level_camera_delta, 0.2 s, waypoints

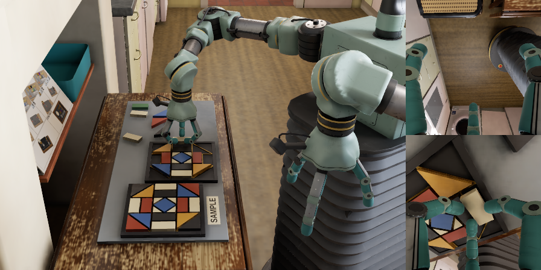R -56 807 1287, 0 100 0, 85 0 52, 29, tips 0 -24 132, 23 13 133, -17 7 132. L 218 547 679, 0 100 0, -51 0 86, 142, tips 0 82 147, 71 -41 147, -71 -41 147. Base. Camera 1600, 1 52 85, 100 -1 0

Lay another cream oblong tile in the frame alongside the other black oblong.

R500504499500501500485t500501500i494497498m504501498 L500500500500500500500 B500500500
